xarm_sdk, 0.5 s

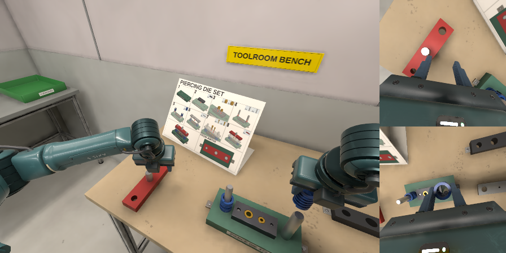R 397 -194 1045, 36 -8 -93, -24 -97 -1, 37. L 465 198 959, 35 7 -93, 19 -98 0, 52. Base. Camera 115 19 1388, 80 18 -57, 22 -98 0
right.set_servo_cartesian([396.8, -194.0, 1044.5, -179.6, -22.0, -14.3])
right.set_gripper_position(284)
left.set_servo_cartesian([465.2, 197.5, 959.4, -180.0, -21.0, 10.8])
left.set_gripper_position(402)
base.move(0.0, 0.0, 0.0)

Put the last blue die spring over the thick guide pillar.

right.set_servo_cartesian([373.9, -193.3, 1035.7, -179.8, -21.6, -14.7])
right.set_gripper_position(0)
left.set_servo_cartesian([474.2, 249.0, 923.3, -180.2, -21.4, 19.1])
